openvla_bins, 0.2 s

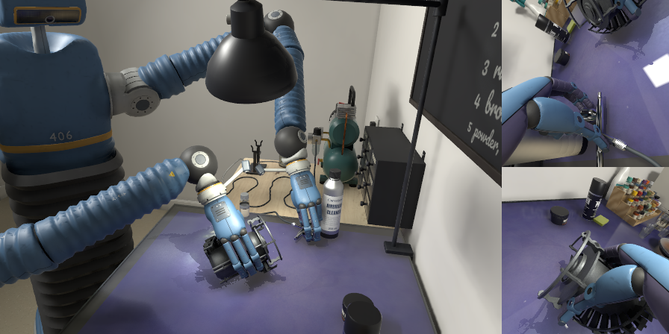R -1 198 778, 36 79 49, 27 42 -87, 70, tips 15 -2 144, 22 86 142, 6 79 142, -10 88 137. L 149 165 912, 19 89 41, -17 -38 91, 57, tips 15 -6 144, 24 -76 142, 6 -79 142, -9 -34 61. Camera 510, 1 -93 -37

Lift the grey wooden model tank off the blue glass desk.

128 126 126 128 128 128 117 128 128 128 128 128 128 127 128 128 128 128 128 127 127 131 128 128 129 93 128 134 127 129 125 128 128 125 128 128 128 127
